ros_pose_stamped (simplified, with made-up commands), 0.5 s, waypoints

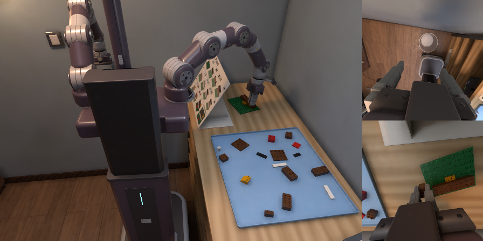R 296 -591 75, -4 11 -99, 99 15 -3, 14. L 477 226 196, 0 0 -100, 0 -100 0, 94. Base. Camera -872 -178 886, 79 -1 -62, -4 -100 -4
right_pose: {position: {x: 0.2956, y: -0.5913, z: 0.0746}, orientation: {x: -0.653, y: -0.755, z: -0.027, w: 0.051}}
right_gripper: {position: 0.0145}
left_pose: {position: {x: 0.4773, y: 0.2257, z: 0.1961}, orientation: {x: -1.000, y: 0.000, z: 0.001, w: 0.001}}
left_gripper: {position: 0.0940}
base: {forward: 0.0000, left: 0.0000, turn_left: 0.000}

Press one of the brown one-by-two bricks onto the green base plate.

right_pose: {position: {x: 0.3117, y: -0.5900, z: 0.0726}, orientation: {x: -0.625, y: -0.779, z: -0.032, w: 0.049}}
right_gripper: {position: 0.0000}
left_pose: {position: {x: 0.4766, y: 0.2255, z: 0.1964}, orientation: {x: -1.000, y: 0.000, z: 0.000, w: 0.000}}
base: {forward: 0.0004, left: -0.0001, turn_left: 0.001}
